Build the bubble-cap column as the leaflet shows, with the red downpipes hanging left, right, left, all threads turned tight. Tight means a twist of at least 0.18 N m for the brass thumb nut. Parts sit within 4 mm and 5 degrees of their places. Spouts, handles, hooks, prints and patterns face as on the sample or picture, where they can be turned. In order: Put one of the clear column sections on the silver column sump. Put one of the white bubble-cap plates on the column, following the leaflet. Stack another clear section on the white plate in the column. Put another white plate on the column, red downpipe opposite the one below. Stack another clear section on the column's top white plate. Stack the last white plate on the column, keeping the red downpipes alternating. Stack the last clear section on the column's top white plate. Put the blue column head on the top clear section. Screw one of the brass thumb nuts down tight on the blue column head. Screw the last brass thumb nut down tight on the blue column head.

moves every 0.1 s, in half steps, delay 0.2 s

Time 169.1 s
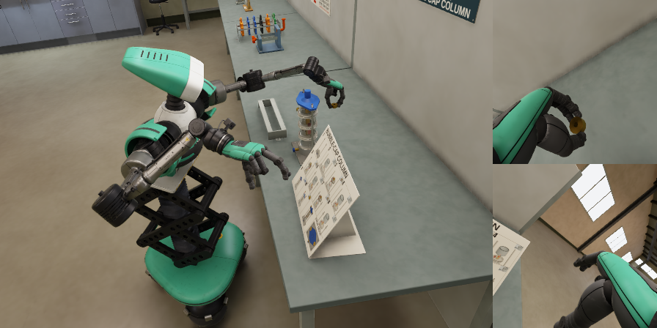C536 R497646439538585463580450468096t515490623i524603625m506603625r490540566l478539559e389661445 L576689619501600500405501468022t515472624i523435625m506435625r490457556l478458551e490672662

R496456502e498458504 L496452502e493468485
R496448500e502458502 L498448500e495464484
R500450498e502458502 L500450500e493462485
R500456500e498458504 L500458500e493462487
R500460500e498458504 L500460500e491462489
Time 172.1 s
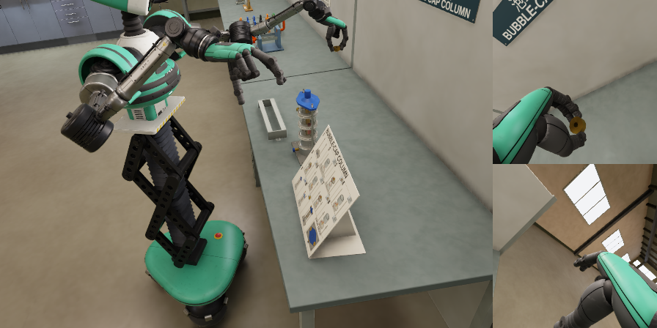C536 R497583439539584463580449468096t515490623i524603625m506603625r490540566l478539559e390602449 L576627619501600499405501468022t515472624i523435625m506435625r490457556l478458551e481614644

R500496500
hold
Le502492504
Le501482516
Le500468526
L500498500500500502500e498462526
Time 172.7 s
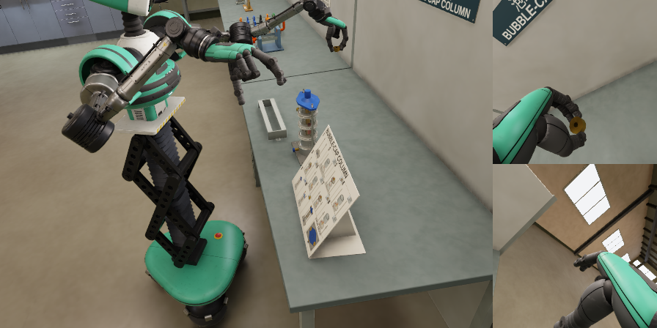C536 R497583439539584463580449468096t515490623i524603625m506603625r490540566l478539559e390602449 L577627619501600499405501468022t515472624i523435625m506435625r490457556l478458551e481612646

L500496502e498458524
Le496464522
Le496464520
Le497464516
Le495462516
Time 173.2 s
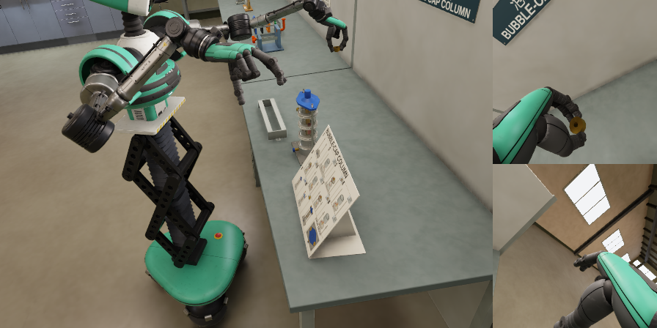C536 R497583439539584463580449468096t515490623i524603625m506603625r490540566l478539559e390602449 L577626619501600500405501468022t515472624i523435625m506435625r490457556l478458551e481603651

Le495458514
Re502498500 L498498502e493458511
Le493460507
Le494464505
L500498502
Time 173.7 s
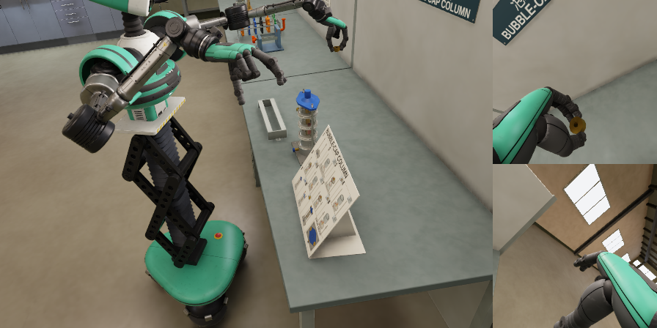C536 R497583439539584463580449468096t515490623i524603625m506603625r490540566l478539559e390602449 L577626619501600500405501468022t515472624i523435625m506435625r490457556l478458551e479593654

hold
hold
hold
hold
L488508497500496500500
